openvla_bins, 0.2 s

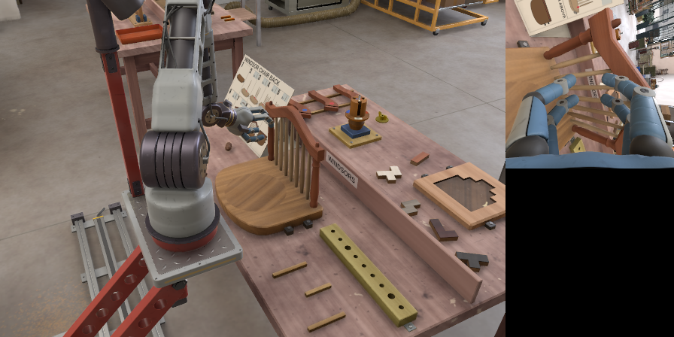R 35 -139 1537, 69 13 71, 57 -69 -44, 37, tips 18 -27 146, 18 26 146, -18 25 146, -18 -26 146. Base. Camera 1012, -2 -82 -57

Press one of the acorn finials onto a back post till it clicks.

114 134 155 125 99 160 15 128 141 123 128 108 120 128 108 121 128 148 120 128 128 128
